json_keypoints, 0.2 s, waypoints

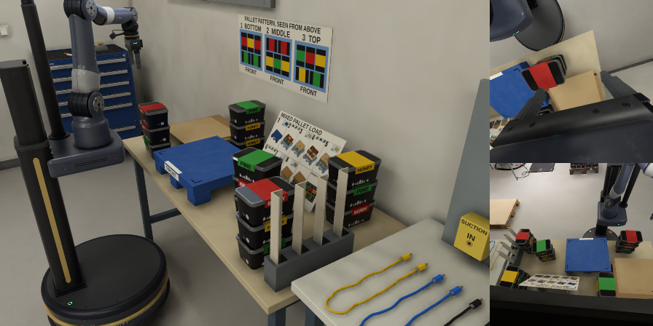R 346 289 434, 0 0 -100, 0 100 0, 110. Base. Camera -124 -1682 841, 43 79 -44, 88 -48 -2
{"arm": {"points": [346.4, 288.8, 554.1, 346.4, 223.5, 434.3, 346.4, 353.5, 434.0]}, "base": [0.0, 0.0, 0.000]}

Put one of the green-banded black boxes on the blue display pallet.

{"arm": {"points": [347.0, 288.7, 554.0, 346.9, 223.6, 434.0, 347.0, 353.6, 433.9]}, "base": [35.0, -42.9, 0.000]}
